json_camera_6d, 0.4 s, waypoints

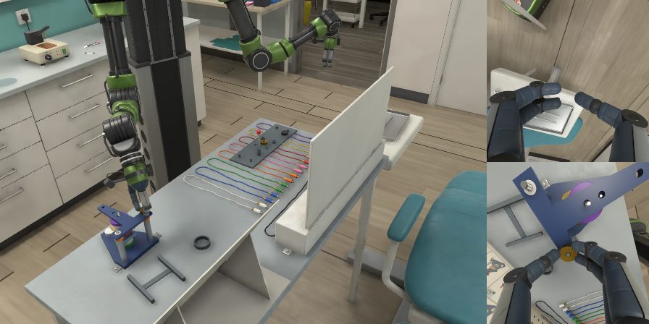R -286 131 1214, 3 83 56, -52 -46 72, 18, tips 0 -20 145, 12 14 146, -12 17 147. L 394 -445 1963, 3 84 55, 34 -52 78, 17, tips 0 18 130, 12 -17 131, -12 -16 130. Base. Camera 909, -3 -83 -55
{"right": {"position": [-0.286, 0.131, 1.214], "rotation": [-0.856, 0.311, -0.414, -0.517, -0.463, 0.720], "gripper": 0.018, "thumb": [0.000, -0.020, 0.145], "index": [0.012, 0.014, 0.146], "middle": [-0.012, 0.017, 0.147]}, "left": {"position": [0.394, -0.445, 1.963], "rotation": [-0.939, -0.164, 0.302, 0.342, -0.525, 0.780], "gripper": 0.017, "thumb": [0.000, 0.018, 0.130], "index": [0.012, -0.017, 0.131], "middle": [-0.012, -0.016, 0.130]}, "base": [0.000, 0.000, 0.000]}

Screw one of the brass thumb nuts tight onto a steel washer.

{"right": {"position": [-0.286, 0.131, 1.215], "rotation": [-0.795, 0.358, -0.489, -0.606, -0.432, 0.668], "gripper": 0.025, "thumb": [0.000, -0.022, 0.144], "index": [0.012, 0.019, 0.146], "middle": [-0.012, 0.019, 0.147]}, "left": {"position": [0.394, -0.444, 1.963], "rotation": [-0.939, -0.164, 0.302, 0.342, -0.524, 0.780], "gripper": 0.017, "thumb": [0.000, 0.017, 0.130], "index": [0.012, -0.018, 0.131], "middle": [-0.012, -0.016, 0.130]}, "base": [0.000, 0.000, 0.000]}
